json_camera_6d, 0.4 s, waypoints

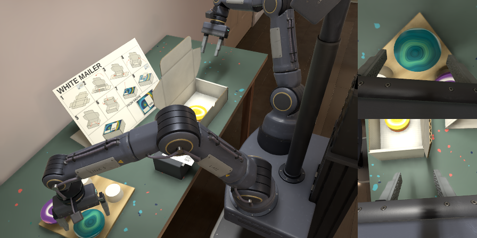R 137 -298 1341, -25 95 21, -84 -32 44, 57. L -271 292 887, 9 73 68, -93 30 -20, 110. Base. Camera 872, -9 -73 -68
{"right": {"position": [0.137, -0.298, 1.341], "rotation": [-0.482, 0.069, -0.874, -0.841, -0.317, 0.439], "gripper": 0.057}, "left": {"position": [-0.271, 0.292, 0.887], "rotation": [0.349, 0.618, -0.705, -0.933, 0.298, -0.201], "gripper": 0.110}, "base": [0.000, 0.000, 0.000]}

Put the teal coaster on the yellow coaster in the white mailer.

{"right": {"position": [0.137, -0.298, 1.341], "rotation": [-0.482, 0.069, -0.874, -0.841, -0.317, 0.439], "gripper": 0.057}, "left": {"position": [-0.268, 0.307, 0.901], "rotation": [0.348, 0.617, -0.705, -0.933, 0.298, -0.200], "gripper": 0.087}, "base": [0.000, 0.000, 0.000]}
